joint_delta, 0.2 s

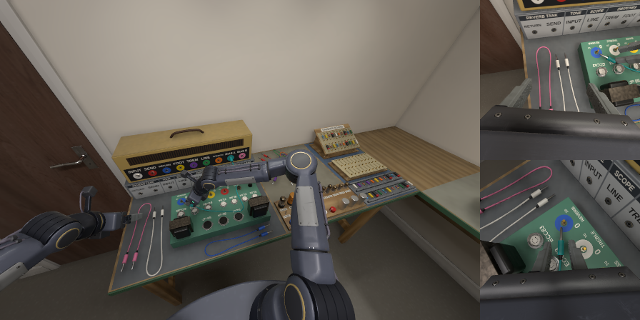R joints 13 64 55 94 -79 41 13, 533 77 106, 29 49 -82, 86 -51 0, 28. L joints 92 32 98 123 -68 40 24, 449 288 204, 58 -15 -80, -24 -97 1, 95. Torso joints 524. Base. Head -16 41. Camera 54 -22 726, 72 -21 -66, -28 -96 0

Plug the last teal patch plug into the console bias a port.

R543516495532448405497500 B500500500 E501500
